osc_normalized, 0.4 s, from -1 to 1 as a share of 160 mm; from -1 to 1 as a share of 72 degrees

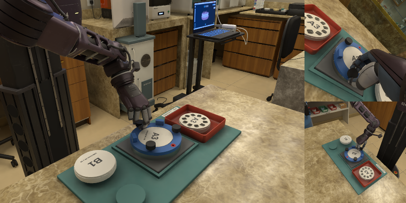R 441 -153 64, -2 1 -100, 91 -42 -2, 17, tips 10 24 104, 20 55 105, 5 53 105, -8 34 49, -18 33 44. Base. Camera 699 -678 427, -34 82 -45, 92 39 0

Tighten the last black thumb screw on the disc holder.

[0.006, -0.010, 0.001, -0.001, -0.001, -0.536, 0.96, 0.019, 0.109, -0.057, -0.004, -0.058, -0.019, -0.008, -0.058, -0.026, -0.006, 0.004, -0.004, -0.002, 0.012, -0.006, 0.000, 0.000, 0.000]
